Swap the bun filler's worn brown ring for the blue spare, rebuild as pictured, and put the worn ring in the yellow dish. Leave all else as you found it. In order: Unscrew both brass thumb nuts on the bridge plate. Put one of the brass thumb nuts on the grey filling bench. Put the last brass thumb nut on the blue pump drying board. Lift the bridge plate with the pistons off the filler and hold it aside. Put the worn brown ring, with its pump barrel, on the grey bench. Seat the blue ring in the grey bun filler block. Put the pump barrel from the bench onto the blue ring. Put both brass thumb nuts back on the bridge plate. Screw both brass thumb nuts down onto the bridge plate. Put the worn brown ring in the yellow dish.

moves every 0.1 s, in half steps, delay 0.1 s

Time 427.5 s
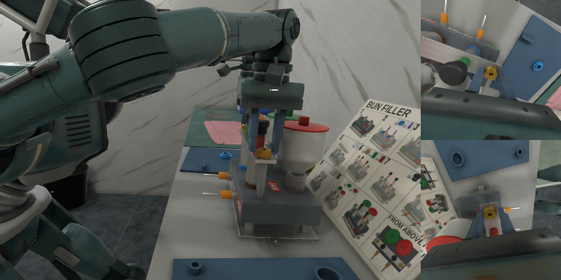C515 R529536378500600500401500514033e481496323 L528536435500600499504501600032e475487488

R500500500501618499500e490480501 L499500499500618503500e510516502
R501500499500620497500 L500500500500618503500
R500500500499618499500 L500500500500618503500
R500500500500620500500 L500500500500620503500
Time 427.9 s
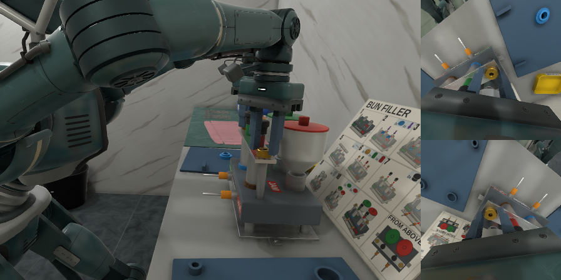C515 R529536378500600500449500586033e479492323 L528536435499600500581501559032e478491488

R500500500500618500500 L500500500498620504500e507512499
R500500500499618499500 L500500500498620504500
R500500500499618499500e490476509 L500500500499618501500
R500500500500620500500 L500500500499618501500
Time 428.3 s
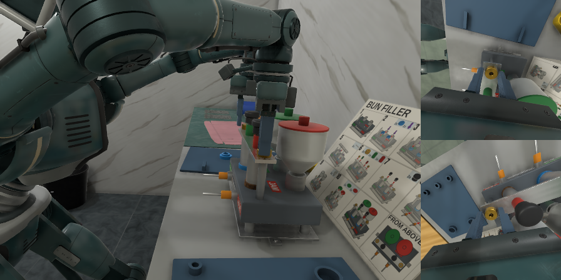C515 R529536378500600500535500594033e477488324 L528536435499600501596501473032e479494488

R500500500500618500500 L500500500499618501500
R500500500499618499500 L500500500500620503500
R500500500499618499500 L500500500500620503500
R500500500500618500500e488476513 L501500499500618503500e504508502
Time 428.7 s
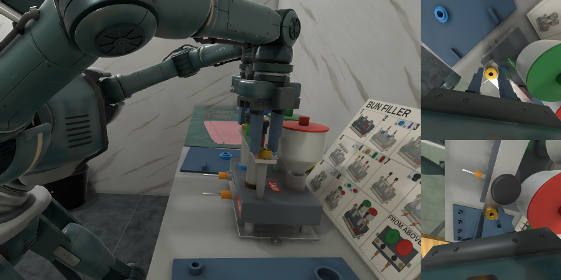C515 R529536378500600500595500531033e475484326 L528536435500600502539501408032e481498489

R501500499500604500486 L501502499499604501485
R500500500500518500500 L500500500500520500500
R499500499499430501500 L499500501501432499500
R497500500501388501500 L499500499501390499500
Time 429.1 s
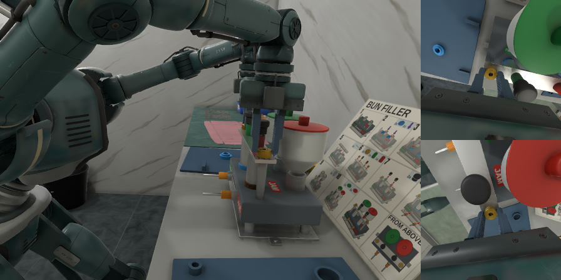C515 R530536378501600500599499514027e474483327 L528536435501600501522501403027e481498489

R497500500501380501500 L499500499501382499500e495482494
R497500500500380503500 L499500499501382499500
R497500500500380503500 L499500499501382499500
R497500500500380503500 L499500499503384497500
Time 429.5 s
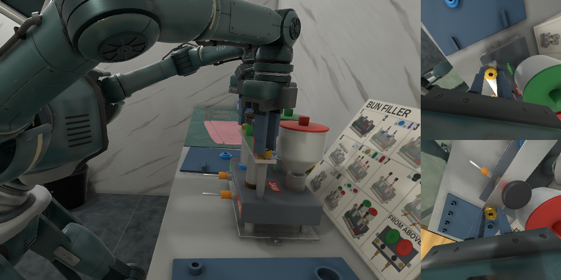C515 R530536378501600500551499586026e477488324 L528536435499600501590502456026e480495489

R497500500500378503500e509516498 L497500497502384496500e492482497
R497500500500382503500 L497500497500386497500
R497500500499380501500 L497500497500382497500
R499500499500380500500 L499500496502382496500
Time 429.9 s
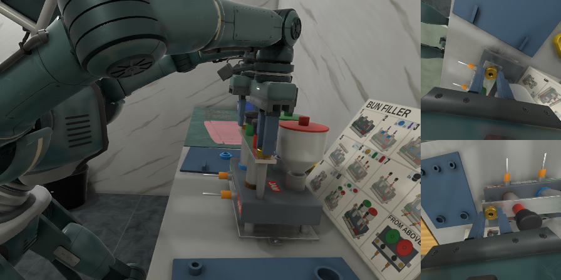C515 R529536378500600500464500593026e479491323 L528536435497600500591502542026e478492488

R499500499501382501500 L499500496502384496500e487478498
R499500499500380503500 L500500497502382496500
R497500500500380503500 L499500499502384496500
R497500500501382501500e504508499 L499500499504384496500
